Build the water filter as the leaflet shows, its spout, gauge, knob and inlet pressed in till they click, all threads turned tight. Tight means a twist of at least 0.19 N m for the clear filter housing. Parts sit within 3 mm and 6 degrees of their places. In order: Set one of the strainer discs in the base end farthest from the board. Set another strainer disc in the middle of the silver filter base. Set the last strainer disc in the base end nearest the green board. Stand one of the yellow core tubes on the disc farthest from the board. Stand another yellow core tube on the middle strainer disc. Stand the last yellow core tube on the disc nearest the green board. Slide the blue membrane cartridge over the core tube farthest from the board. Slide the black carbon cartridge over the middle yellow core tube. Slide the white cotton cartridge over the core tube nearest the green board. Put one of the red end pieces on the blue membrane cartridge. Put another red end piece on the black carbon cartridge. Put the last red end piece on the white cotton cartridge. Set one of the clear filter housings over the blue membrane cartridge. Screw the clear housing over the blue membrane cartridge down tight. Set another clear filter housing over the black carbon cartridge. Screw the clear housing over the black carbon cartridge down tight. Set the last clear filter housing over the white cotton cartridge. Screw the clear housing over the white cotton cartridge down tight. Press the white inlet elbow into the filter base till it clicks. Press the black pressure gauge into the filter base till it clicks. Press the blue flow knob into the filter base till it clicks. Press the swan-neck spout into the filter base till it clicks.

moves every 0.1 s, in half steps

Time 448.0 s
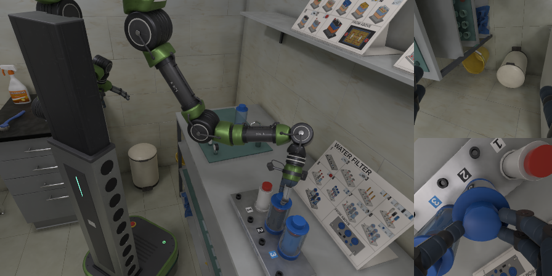C534 R574665412499600505541496591035t500472645i512525646m488523646e501619455 L376658578535590527407537494126t500575645i512426647m488426647e341624488

hold
R496496506500528502500
hold
hold
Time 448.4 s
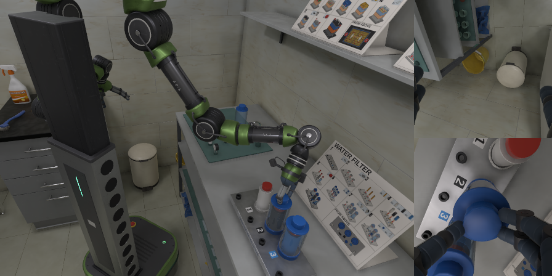C534 R574665411499600504564498577035t500472645i512525646m488523646e505616453 L376658578534590527407537494126t500575645i512426647m488426647e341624488

hold
R498498502500500500500
hold
hold
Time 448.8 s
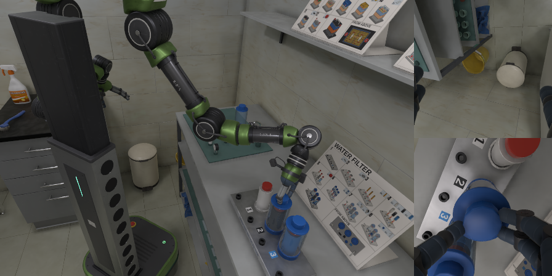C534 R574665411499600504565498576035t500472645i512525646m488523646e505616453 L376658578534590527407537494126t500575645i512426647m488426647e341624488

hold
R498498502
hold
hold
R498498502
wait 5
R498498504t500511497i500492498m500494498
R496498508502500500500t500501500i500499500m500499500
Rt500499500i500501500m500501500
R496498508502490500500t500498500i500503500m500503500
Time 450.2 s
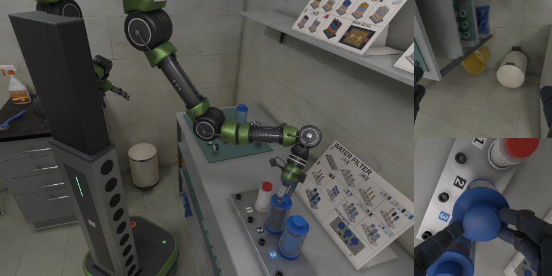C534 R574665412499600505565497576038t500470645i512526646m488523646e505616453 L376658578534590527407537494126t500575645i512426647m488426647e340624488

R496498506500454500500t500497500i500504500m500504500
R498498506500412500500t500497500i500506500m500507500
R498498504500378500500t500496500m500506500
R498498502500360500500m500505500
